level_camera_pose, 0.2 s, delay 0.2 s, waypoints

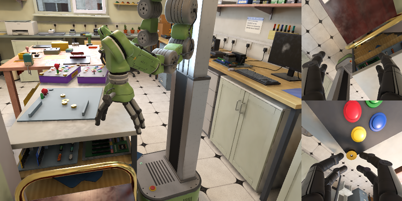R -331 420 1653, 6 99 13, -90 0 44, 37, tips 18 -27 146, 18 27 146, -18 20 145, -18 -20 145. L -91 355 593, 0 100 0, -95 0 31, 126, tips 18 74 147, 18 -74 147, -18 -74 147, -18 74 147. Base. Camera 494, 1 41 91, 100 -3 0
R417605663506599513410500544037t500500500i500500500m500500500r500500500 L477589398500600500405500531126t500500500i500500500m500500500r500500500 B500500500

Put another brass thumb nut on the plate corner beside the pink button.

R417605663507599512410501543036i500499500m500505501r500495501 B501500500
